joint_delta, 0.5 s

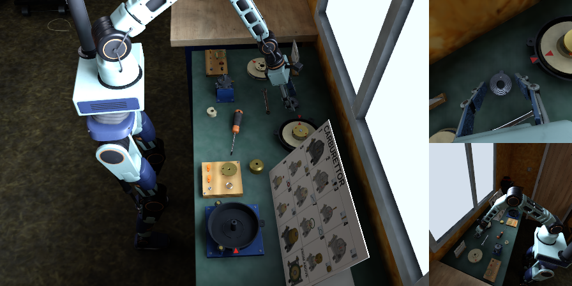R joints -15 52 -15 99 9 7 18, 649 5 27, 40 -12 -91, -31 -95 -1, 76. Torso joints 443. Camera 252 -1069 1160, 6 62 -78, 99 -10 -1

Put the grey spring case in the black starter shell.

R500500500501500499500472
